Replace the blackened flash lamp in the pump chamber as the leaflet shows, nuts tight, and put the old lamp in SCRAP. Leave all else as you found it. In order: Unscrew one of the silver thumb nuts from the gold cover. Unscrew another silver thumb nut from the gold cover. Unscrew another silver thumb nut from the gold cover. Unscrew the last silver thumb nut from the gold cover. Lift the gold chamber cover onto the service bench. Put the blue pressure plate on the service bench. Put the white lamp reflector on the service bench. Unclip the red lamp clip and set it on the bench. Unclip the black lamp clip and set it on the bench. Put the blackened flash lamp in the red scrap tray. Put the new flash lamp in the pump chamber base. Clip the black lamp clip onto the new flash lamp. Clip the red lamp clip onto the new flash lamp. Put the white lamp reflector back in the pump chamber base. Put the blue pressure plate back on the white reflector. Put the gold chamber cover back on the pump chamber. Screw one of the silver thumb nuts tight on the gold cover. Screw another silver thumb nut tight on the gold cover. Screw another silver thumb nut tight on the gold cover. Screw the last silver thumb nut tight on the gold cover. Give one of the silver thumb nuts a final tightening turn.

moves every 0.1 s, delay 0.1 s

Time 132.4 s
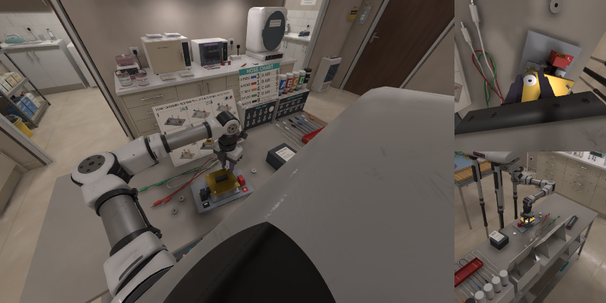C544 R499627356500600499565499424030e423573307

R500500500500560500500e501505501
R500500500500559500500
R500500500500559500500
R500500500500560500500
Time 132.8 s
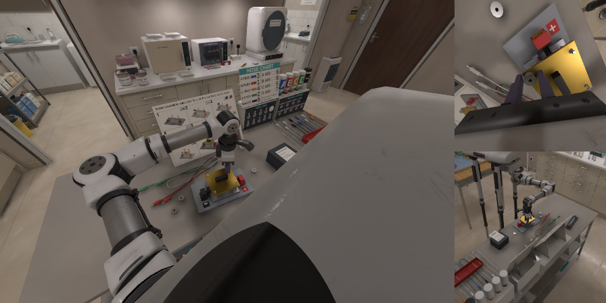C544 R499627356500600499470499405030e423574307

R500500500500560500500
R500500500500560500500
R500500500500556500500e499506500
R500500500500535500500
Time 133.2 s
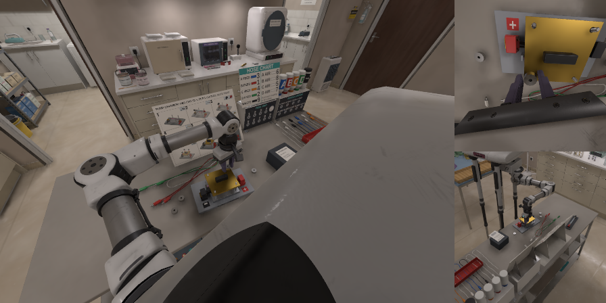C544 R499627357500600499412499453030e423576307

hold
R500501500500502500500
hold
hold
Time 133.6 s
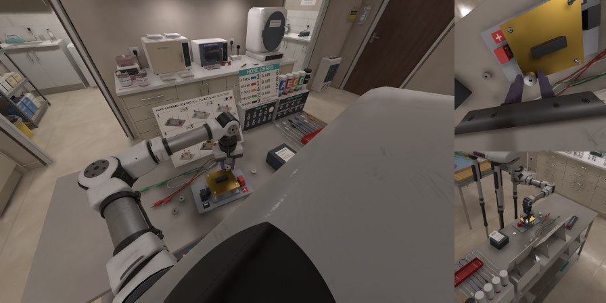C544 R499628357500600499404500473030e423578307

R500500500500499500488
R500500500500497500500
R500500500500487500500
R500500500500474500500
R500500500500459500500
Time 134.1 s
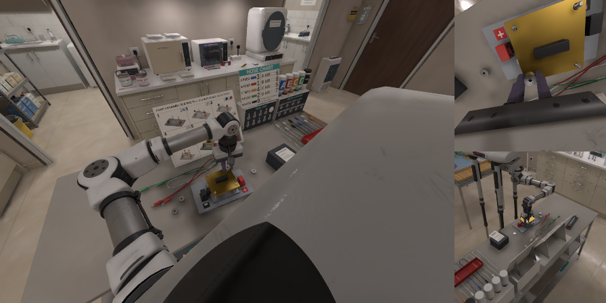C544 R499628357500600499411500454023e423577307

R500500500500447500500
R500500500500442500500
R500500500500440500500
R500500500500440500500
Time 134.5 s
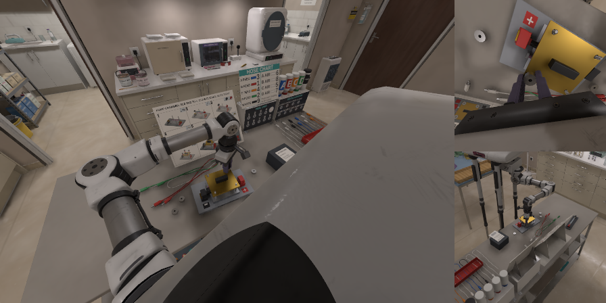C544 R499628357500600499475499403022e423576307

R500500500500440500500
R500500500500440500500e499499499
R500500500500440500500
R500500500500440500500
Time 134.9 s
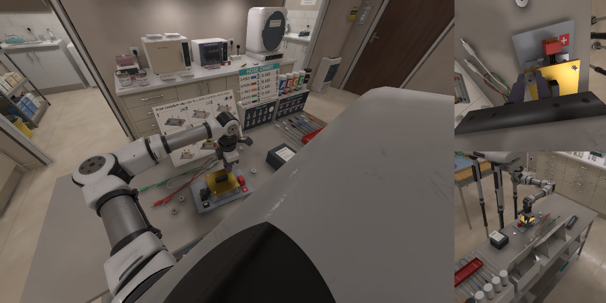C544 R499627356500600500569500427022e423573307

R501500500500440500500
R500500500500441500500
R500500500500441500500e500497500
R500500500499440500500
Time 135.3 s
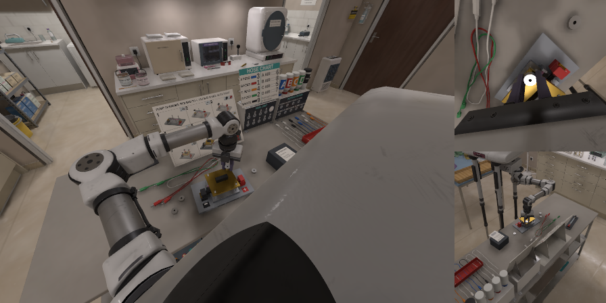C544 R499627357500600500600500497022e423571307

R500500500499440500500
R501500500500440500500
R500500500500440500500
R500500500500440500500e501495500
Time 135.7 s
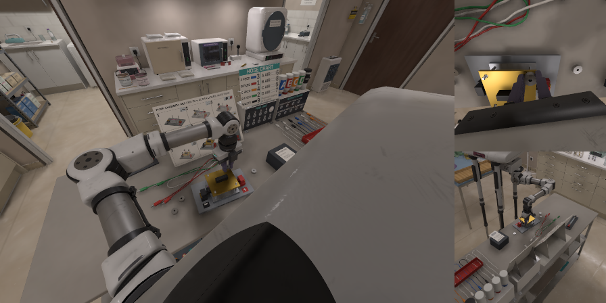C544 R499628357500600499565500576022e423569307

R500500500500440500500
R500500500500440500500
R500500500500445500500
R500500500500465500500
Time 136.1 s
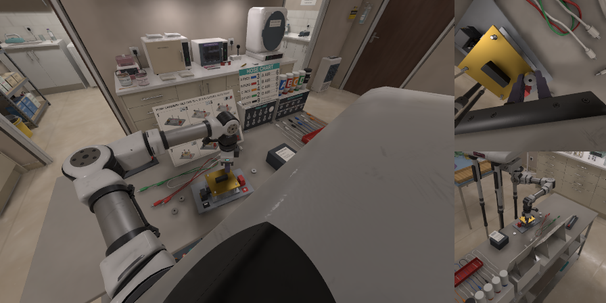C544 R499627357500600500483500599022e423566306

hold
hold
hold
R500500500500500500510
R500500500500503500508
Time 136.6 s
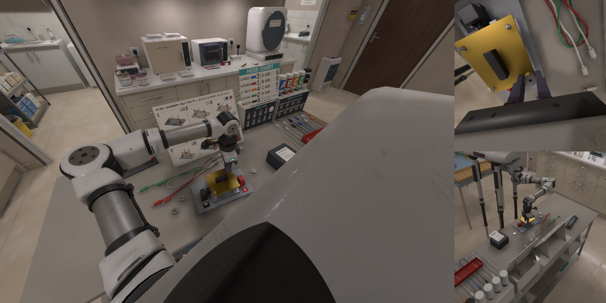C544 R499627357500600500473500596022e423565306

R500500500500513500500e500505501
R500500500500525500500
R501500500500541500500
R500500500500553500500
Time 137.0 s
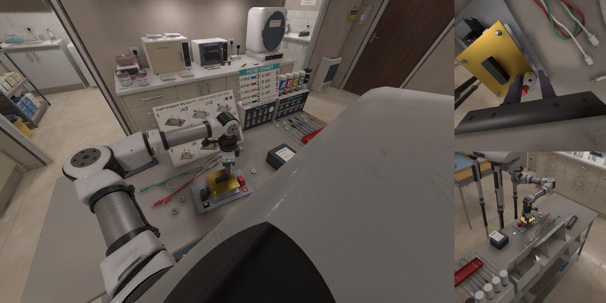C544 R499628357500600500509500600030e423568306

R500500500500559500500e500508501
R500500500500560500500
R500500500500560500500
R500500500500559500500
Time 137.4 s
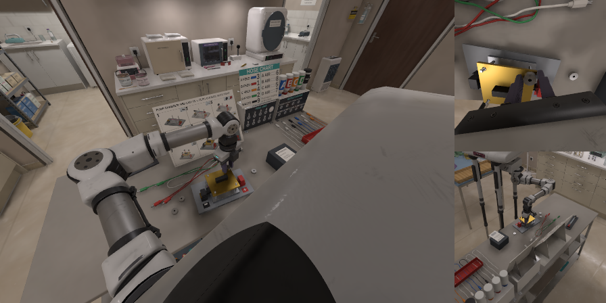C544 R499628356500600499589500546030e423570307

R500500500500559500500e499507500
R500500500501560500500
R500500500500560500500
R500500500500560500500
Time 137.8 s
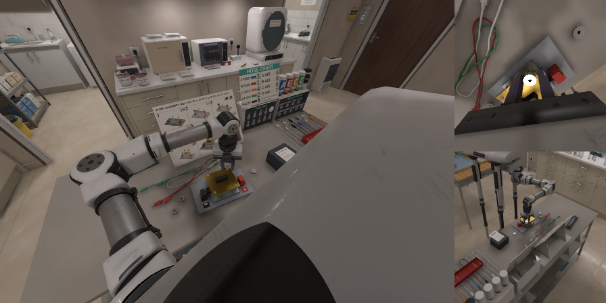C544 R499628357500600499595500470030e423572307

R500500500500560500500e501507501
R500500500500560500500
R500500500500560499500
R500500500500559500500
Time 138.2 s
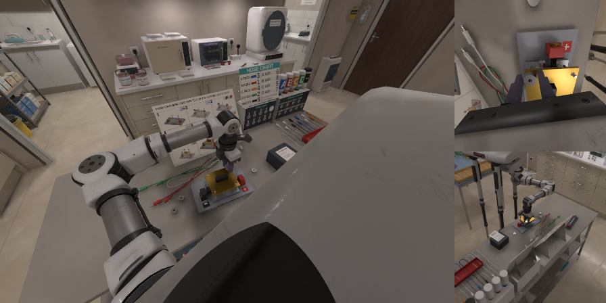C544 R499627356500600499525499403030e423574307

R500500500500559500500
R500500500500560500500
R500500500500560500500
R500500500500560500500
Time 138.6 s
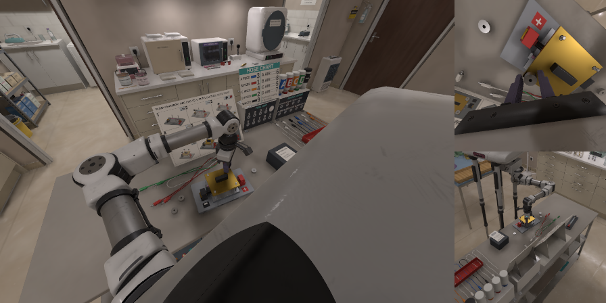C544 R499627356500600499440500420030e423574307

R500500500500560500500e500507501
R500501500500555500500
R500501500500535500500
hold
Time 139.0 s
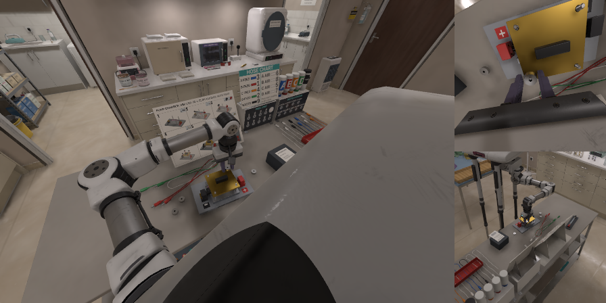C544 R499629357500600499404500472030e423578307

hold
hold
R500500500500499500487
R500500500500497500500
R500500500500487500500
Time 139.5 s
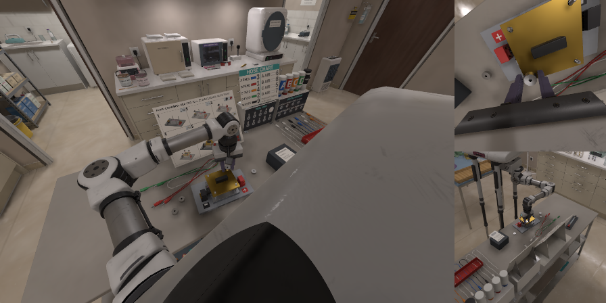C544 R499628357500600499405500468023e423578307

R500500500500475500500
R501500500500459500500
R501500500500447500500
R501500500500442500500
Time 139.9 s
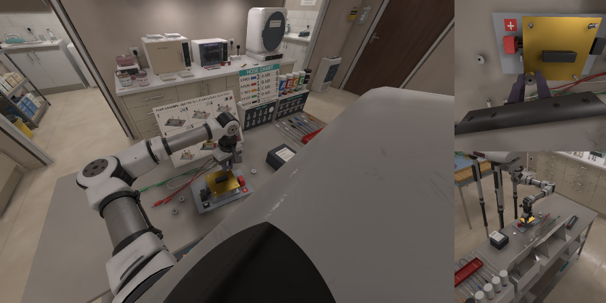C544 R499628357500600499444499417022e423577307

R500500500500440500500
R500500500500440500500e500501500
R501500500500440500500
R501500500500440500500
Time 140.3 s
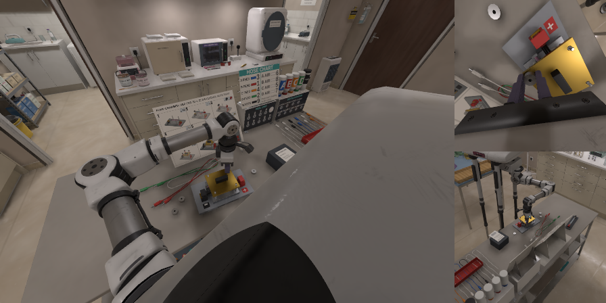C544 R499628357500600499520499402022e423576307

R501500500500441500500
R501500500500441500500
R501500500500440500500
R501500500500440500500
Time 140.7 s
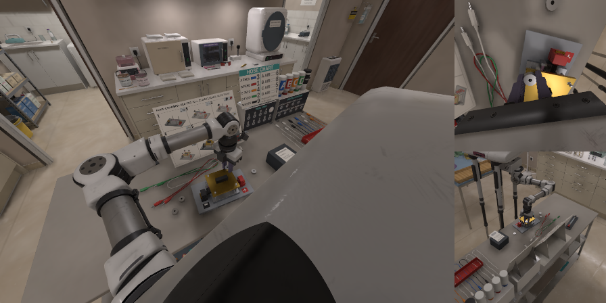C544 R499628356500600500589500454022e423574307

R501500500500440500500
R500500500500440500500
R500500500500440500500
R500500500500440500500
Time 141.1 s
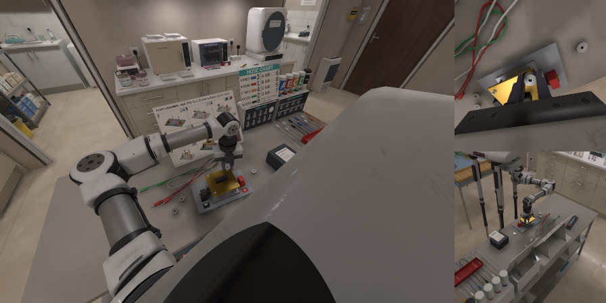C544 R499628356500600500586500551022e423571307

R501500500500440500500
R501500500500440500500
R500500500500441500500
R500500500500441500500e500496499
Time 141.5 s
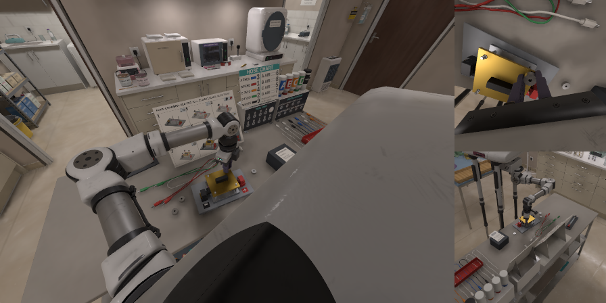C544 R499628357500600500525501597022e423568307

R500500500500444500500
R500500500500465500500
R500500500500487500500
hold
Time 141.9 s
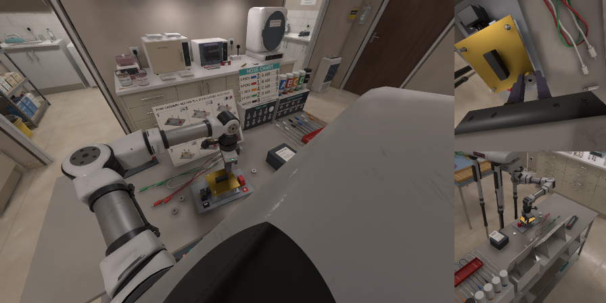C544 R499627357500600499472500596022e424566306

hold
R500500500500501500510
R500500500500504500508
R500500500500517500500
R500500500500533500500
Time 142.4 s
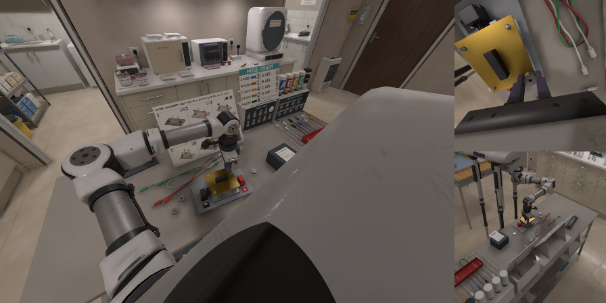C544 R499627357500600499483500598032e424566306

R500500500500547500500
R500500500500555500500e500508501
R500500500500558500500
R500500500500560500500
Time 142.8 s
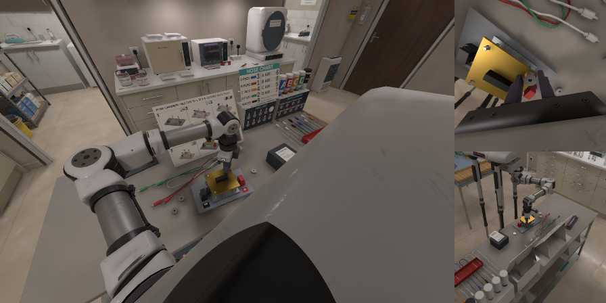C544 R499627357500600499557501582030e423569307

R500500500500560500500
R500500500500560500500e500508501
R500500500500560500500
R500500500500560499500
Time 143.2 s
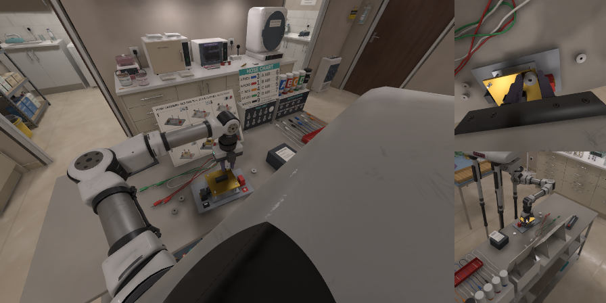C544 R499627357500600499600500506030e423572307

R500500500500559500500
R500500500500559500500e499507500
R500500500500560500500
R500501500500560500500
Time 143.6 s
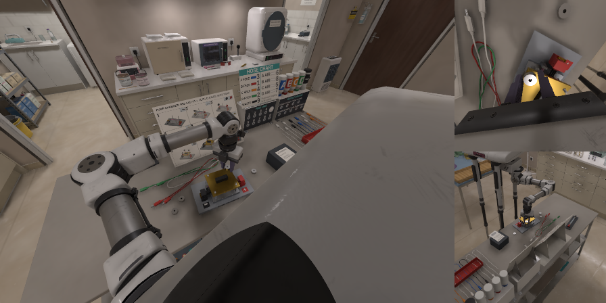C544 R499628357500600499567499426030e423575307

R500501500500560500500
R500500500500560500500e500505500
R500499500500559500500
R500499500500559500500
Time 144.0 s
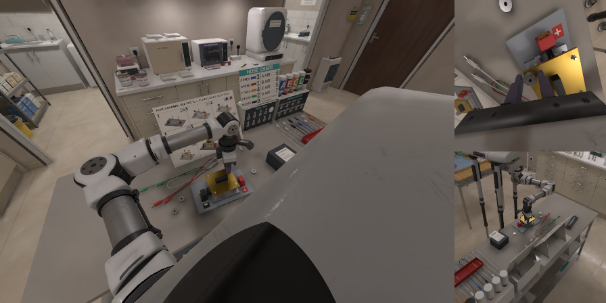C544 R499627357500600499495499400030e423575307

R500499500500560500500
R500501500500560500500
R500501500500560500500e500507501
R500500500500560500500
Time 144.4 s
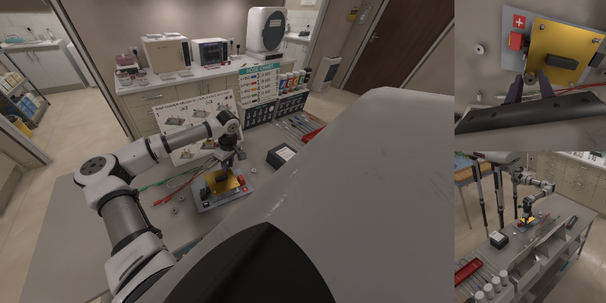C544 R499627357500600500419500441030e423576307

R501500500500560500500
R500500500500555500500
R500500500500535500500
hold
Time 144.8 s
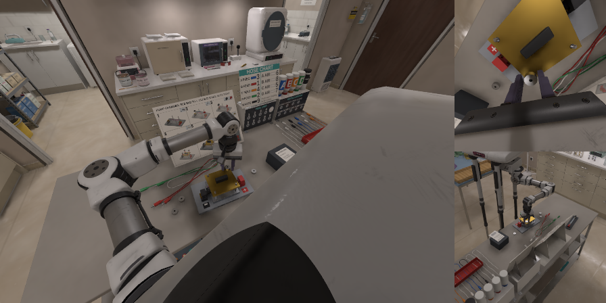C544 R499628356500600499402500520030e423578307

hold
hold
R500500500500499500487
R500500500500496500500
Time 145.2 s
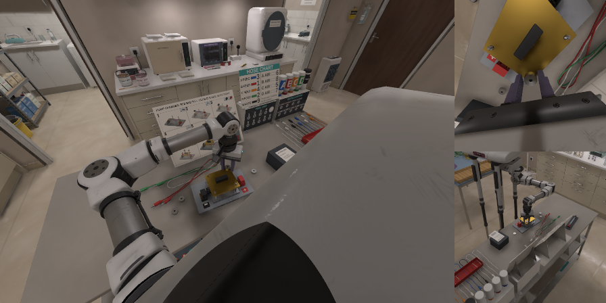C544 R499628356500600499403500524030e423577307

R500500500500483500500
R500500500500468500500e500502500
R500500500500454500500
R500499500500445500500
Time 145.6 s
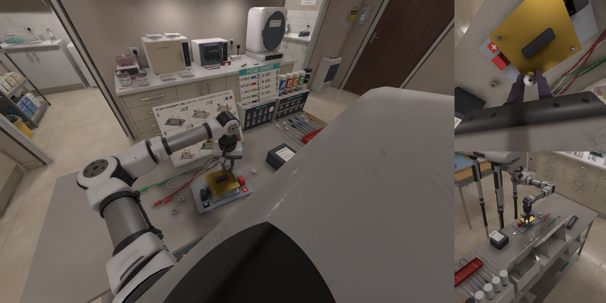C544 R499627357500600499402500480024e423577307

R500499500500441500500
R500499500500440500500
R501499500500440500500
R501499500500440500500e500498500
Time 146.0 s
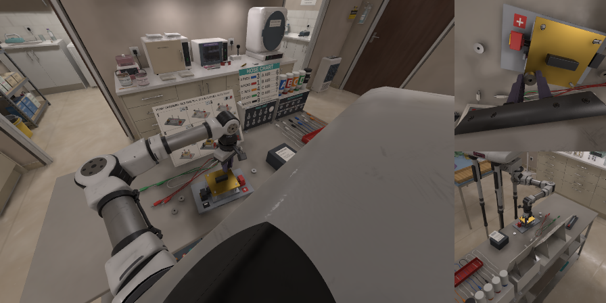C544 R499627357500600500454499411024e423575307

R501499500500440500500
R500499500500441500500
R501499500500441500500
R501498500500440500500
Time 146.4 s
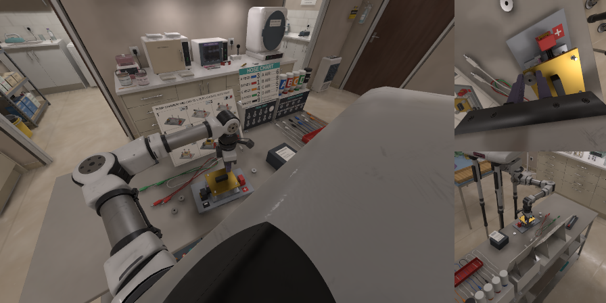C544 R499627356500600499540500409024e423573307

R501498500500440500500e501498501
R501498500500440499500
R501498500500440500500
R500498500500440500500
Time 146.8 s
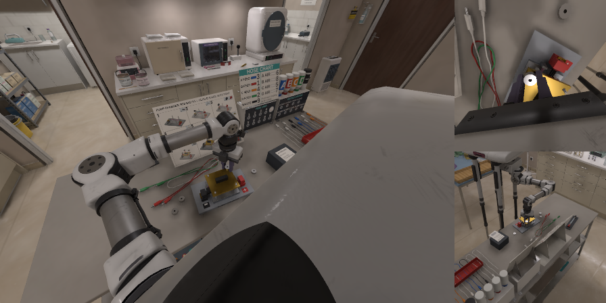C544 R499628356500600499599500486024e423573307

R500498500500440500500
R500498500500440500500
R501498500500440500500
R500497500500441500500
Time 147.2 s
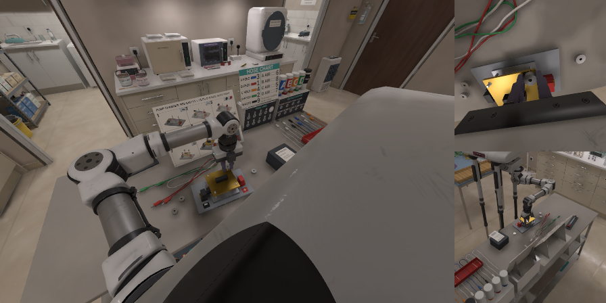C544 R499627356500600499573500569024e423570307

R500498500500441500500e501496500
R500500500500440500500
R500500500500440500500
R500499500499444500500
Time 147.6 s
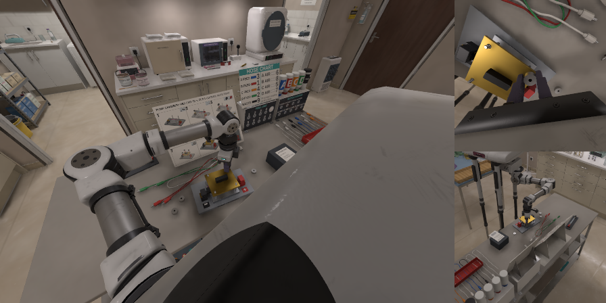C544 R499626357500600500503500600024e423567306

R500500500499465500500
hold
R500500500500498500500
hold
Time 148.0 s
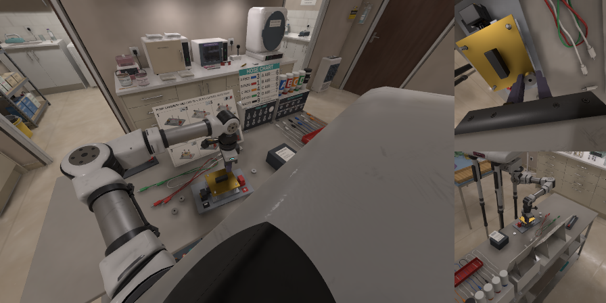C544 R499627357500600499472501596024e424565306

hold
R500493500500503500500
R500486502500507500500
R503487510500515500500
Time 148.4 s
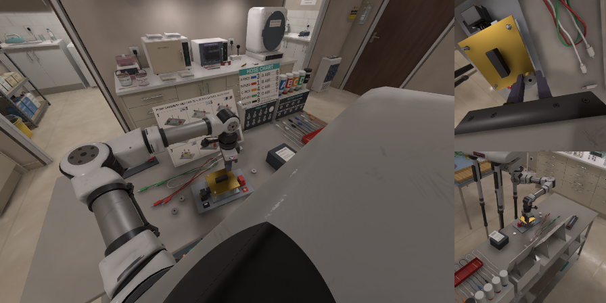C544 R499624357500600499477501597024e424564306

R507492521500523500500
R512497534500531500500
R515500542501538500500
R516505545501541500500e531513525
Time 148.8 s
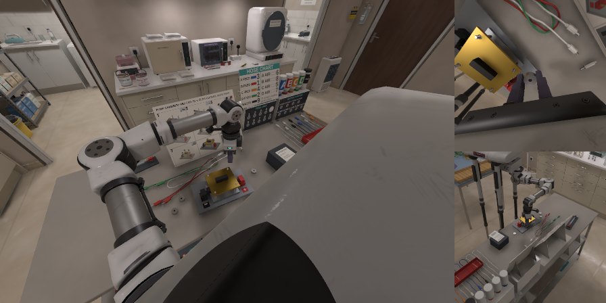C544 R504621370501600499521501598024e433565314

R515511543501542500500
R511525532501541500500
R507538519501541500500
R503544509501539500500
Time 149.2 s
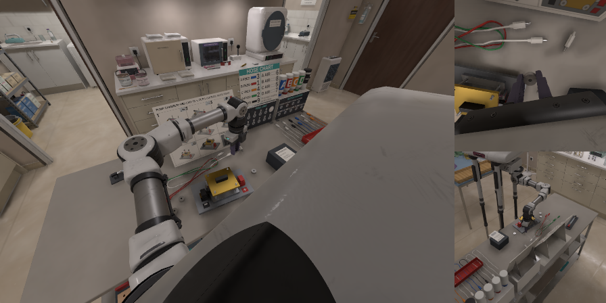C544 R509634384500600499579501561024e443573322

R501541503501534500500
R500530500501524500500
R500518499500513500500
R499511499500505500500
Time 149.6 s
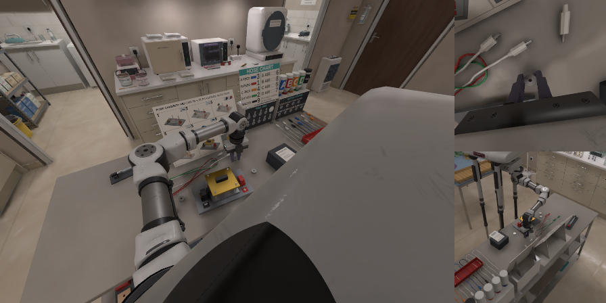C544 R509645385500600499593500536024e444580322

R500509500
R500505500
hold
hold
R500502500500500500512
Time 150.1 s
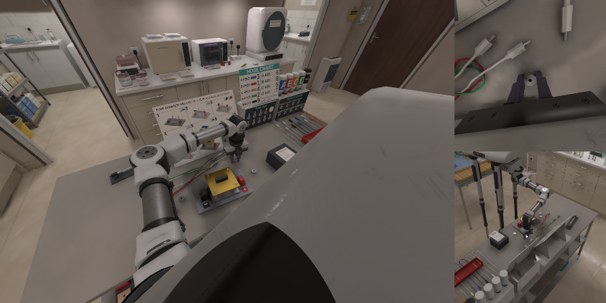C544 R509647385500600500594500534024e444581322

hold
hold
R500501500
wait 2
R500494500500502500500
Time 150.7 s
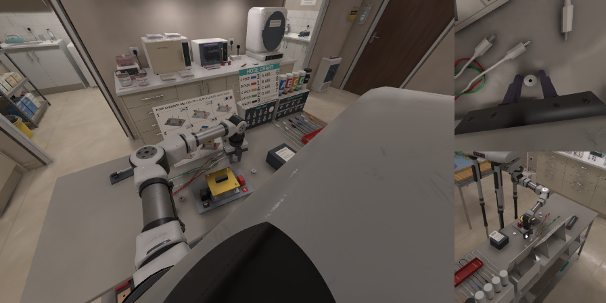C544 R509647385500600500594500534036e444581322

R500481500500505500500
R499465498500513500500
R498453494500525500500
R495449487500534500500
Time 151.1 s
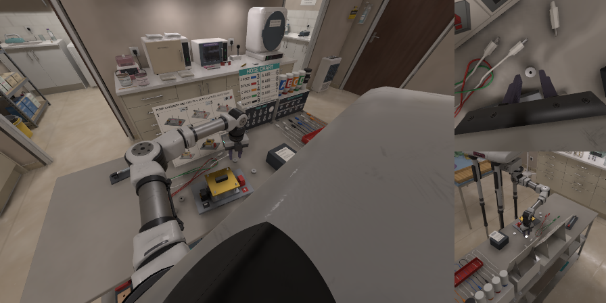C544 R508633384500600500599500514036e442574321

R492452478499536500500e483480488
R487462468499536500500e476486483
R484473459500536500500e470492478
R482485452500536500500
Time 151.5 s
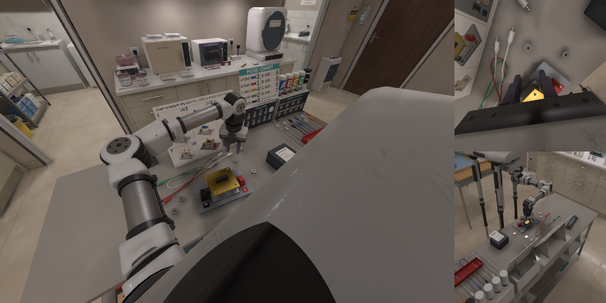C544 R502616368500600500589500454036e432567314

R481493449499536500500
R481499450499535500500
R483500454499532500500
R487504463499527500500
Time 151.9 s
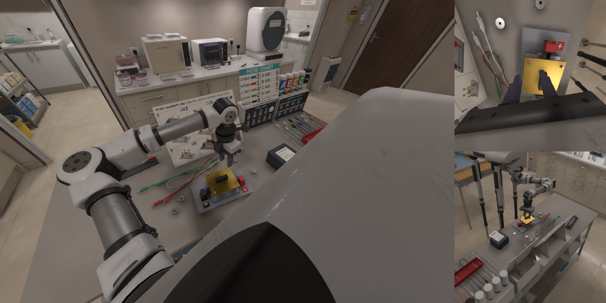C544 R495615347500600500555500417036e419568302

R491510475499522500500
R495511487499515500500
hold
hold
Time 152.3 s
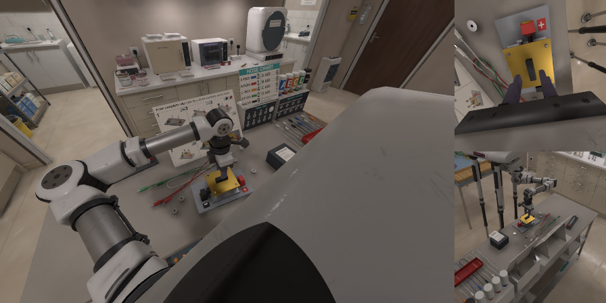C544 R493618342500600500540500408036e415571297

R501500499
hold
R500504500
R500512500
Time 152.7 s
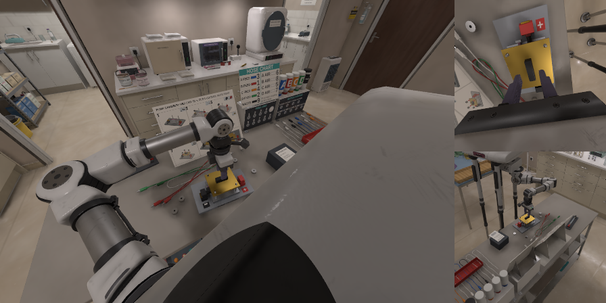C544 R493619342500600499540499408036e415571297

R500517499
R500518499
R500515500
R500512500
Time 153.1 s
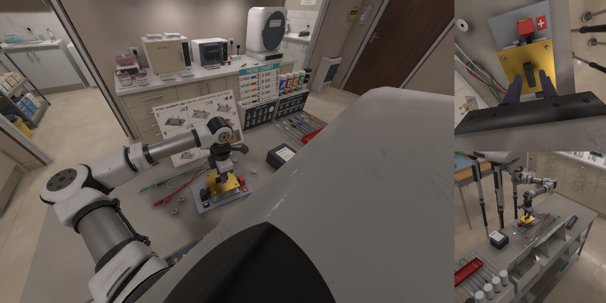C544 R493626342500600499540499408036e415574297

R500507500e501508501
R500503500
hold
hold
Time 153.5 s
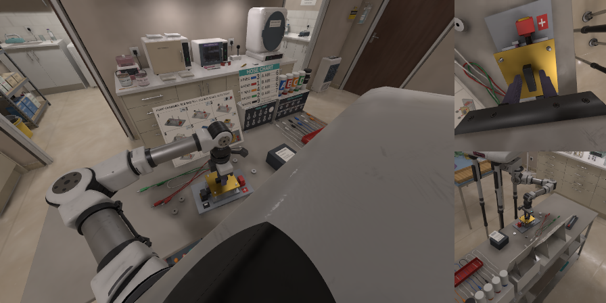C544 R493628342500600499540499408036e415577297

hold
R500500500500500500473
hold
hold
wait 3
